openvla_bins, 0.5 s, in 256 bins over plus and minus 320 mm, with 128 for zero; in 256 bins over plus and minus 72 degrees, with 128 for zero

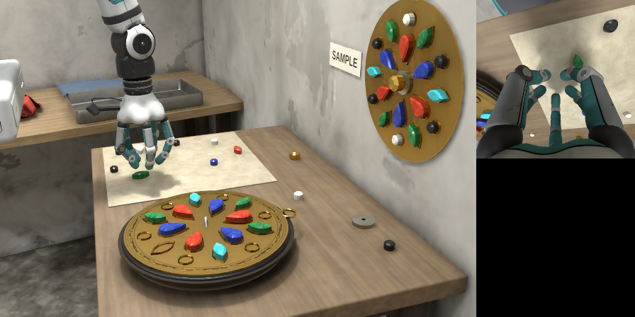R -201 1 1081, 3 93 36, 75 -26 60, 36, tips 0 -26 147, 25 -8 146, 15 21 146, -15 21 146, -25 -8 147. Base. Camera 470, -3 -92 -38

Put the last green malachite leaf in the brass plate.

119 131 146 128 129 128 59 128 128 128 128 128 128 128 128 128 128 128 128 128 128 128 128 128 128
